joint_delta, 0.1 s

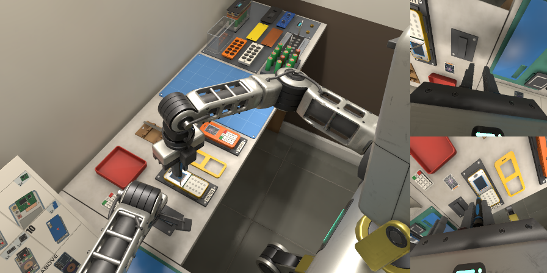R joints 89 6 -78 78 -93 101 82, 456 31 106, 1 1 -100, -17 -99 -1, 16. L joints 115 48 -119 117 92 -66 80, 427 177 61, 20 -7 -98, -22 97 -11, 20. Torso joints 304. Base. Camera 160 307 759, 38 -48 -79, -76 -65 3

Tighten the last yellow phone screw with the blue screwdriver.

R492499498498495503803484 L500499500498501500499500 B500500500
